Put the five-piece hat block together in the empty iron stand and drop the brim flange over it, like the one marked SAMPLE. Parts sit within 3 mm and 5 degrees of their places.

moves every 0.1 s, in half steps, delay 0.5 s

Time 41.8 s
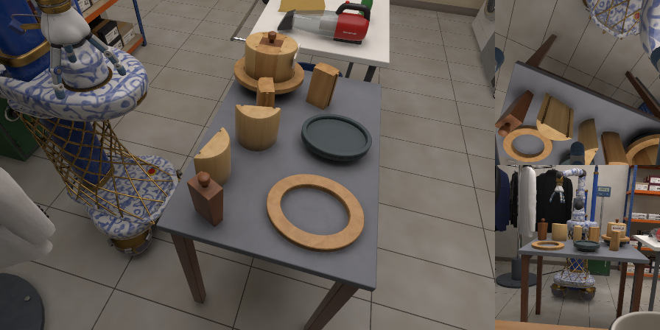C550 R403607412500600500536500593142t500418647i571541647m429541647e361529479

hold
R500494500
R500480500e500482500
R500464500e500464500
R500452500e500454500
R500448500e498456500
R500450500e500456500
R500458500e500456500
R500470500e501456498
R500484500e501472498
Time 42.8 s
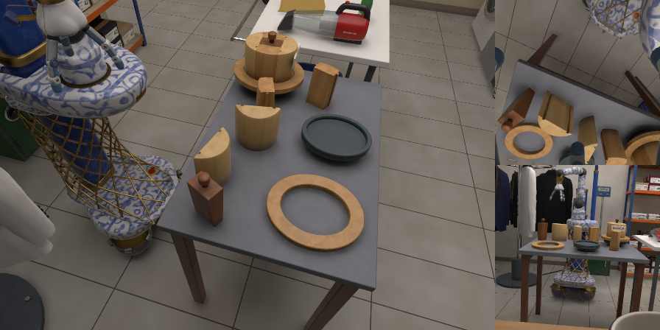C550 R403602412500600500536500593142t500418647i571541647m429541647e361526479

hold
hold
hold
hold
hold
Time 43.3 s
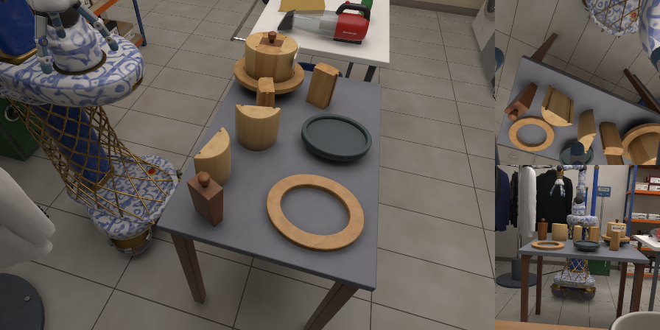C550 R403591412500600500536500593142t500418647i571541647m429541647e360514479

B504503501
B511507502
B519513503
B526519505
B533524507
B539527508
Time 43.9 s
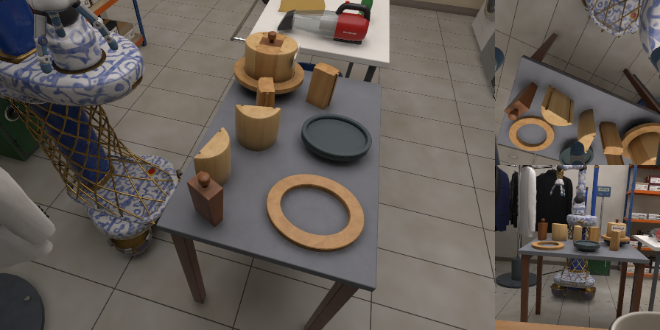C550 R403591412500600500536500593142t500418647i571541647m429541647e361513479

B544530508
B546532509
B547533509
B546532509
B543531508
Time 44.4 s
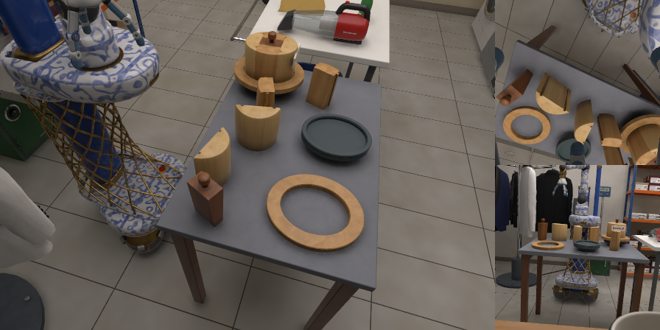C550 R419591417500600500534499594142t500418647i571541647m429541647e374513482

B540528508
B535524507
B528519505
B520515504
B512509502
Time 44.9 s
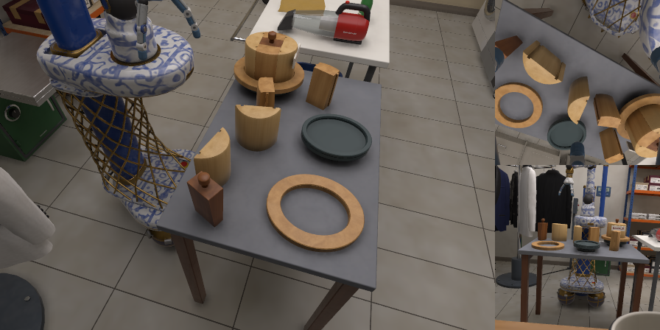C550 R450591426500600500531500595142t500418647i571541647m429541647e402513490

hold
hold
hold
hold
hold
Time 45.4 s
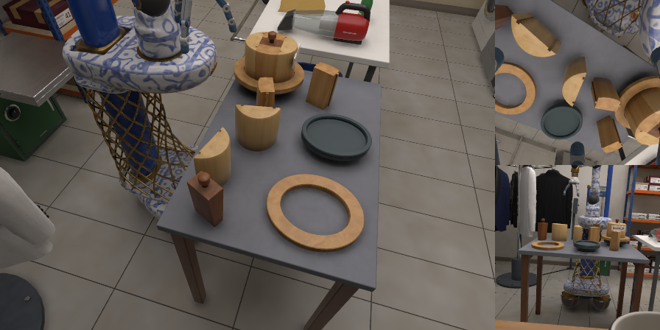C550 R469591433500600500529500596142t500418647i571541647m429541647e421513496

hold
hold
hold
R500476498500502500500t500504500i496498500m504498500
R501458496500508498500t500510500i491495500m509495500
